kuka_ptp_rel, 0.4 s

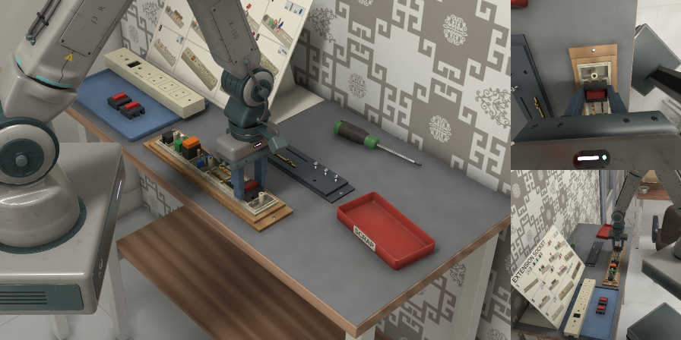R joints -22 32 7 128 -11 20 86, 402 181 41, 0 0 -100, -75 -66 0, 40. Torso joints 579. Base. Camera 434 -976 951, -1 80 -60, 100 1 -1

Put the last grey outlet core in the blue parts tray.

PTP_REL {A1 -0.31, A2 -3.61, A3 0.98, A4 0.31, A5 1.20, A6 3.29, A7 0.07}
GRIP(36.7)
